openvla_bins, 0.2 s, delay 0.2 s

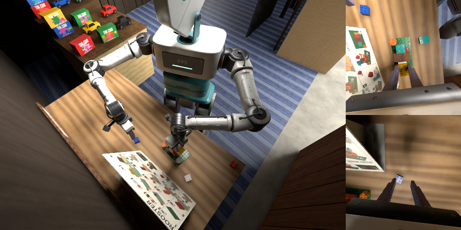R -249 112 959, 4 54 84, -68 -60 42, 51. L 33 171 869, 5 54 84, 73 -60 34, 31. Base. Camera 938, -4 -54 -84

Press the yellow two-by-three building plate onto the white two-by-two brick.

128 128 128 128 128 128 102 128 129 128 128 129 130 0 128 128 128
